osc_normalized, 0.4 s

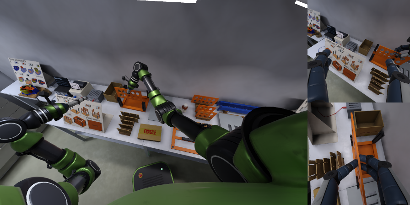R 714 40 294, 35 35 -87, 85 -51 13, 0, tips 0 -8 143, 12 7 146, -12 6 145. L 525 334 488, 84 0 -54, 0 -100 0, 126, tips 0 75 145, 12 -74 147, -12 -74 147. Base. Camera 106 -16 922, 57 -14 -81, -24 -97 0

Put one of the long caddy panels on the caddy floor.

[0.005, 0.005, -0.060, 0.007, -0.029, -0.002, 1.00, 0.000, 0.000, 0.000, 0.000, 0.000, 0.000, 0.000, 0.000, 0.000, 0.000, 0.000, 0.000, 0.000, 0.000, 0.000, -1.00, 0.000, 0.000, 0.000, 0.000, 0.000, 0.000, 0.000, 0.000, 0.000, 0.000, 0.000, 0.000]
